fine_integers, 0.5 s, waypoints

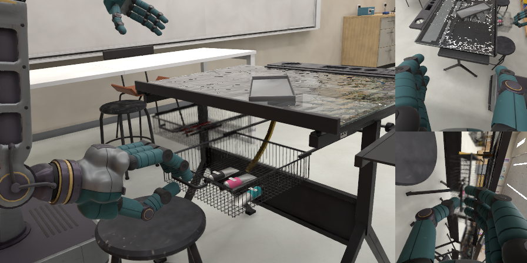R 299 -763 60, 95 3 -32, 32 4 95, 11, tips 0 -18 231, 37 22 234, 0 21 234, -37 21 234. L 737 90 383, 19 -74 -65, -97 -24 -1, 202, tips 0 120 232, 37 -117 234, 0 -117 234, -37 -117 234. Camera -106 -1428 424, 56 77 -30, 79 -61 -6
29870,-76257,6030,13987,14956,10346,1060,0,-1755,23069,3685,2217,23354,0,2134,23402,-3685,2142,23388,73735,8958,38298,19362,-15235,9097,20170,0,11957,23179,3685,-11690,23447,0,-11690,23447,-3685,-11690,23447

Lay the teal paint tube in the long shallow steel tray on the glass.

30967,-78043,11660,12089,20062,7630,7611,0,-5480,23181,3685,5641,23467,0,5478,23494,-3685,5461,23480,73850,8971,38234,19349,-15234,9111,20170,0,11957,23179,3685,-11690,23447,0,-11691,23447,-3685,-11691,23447
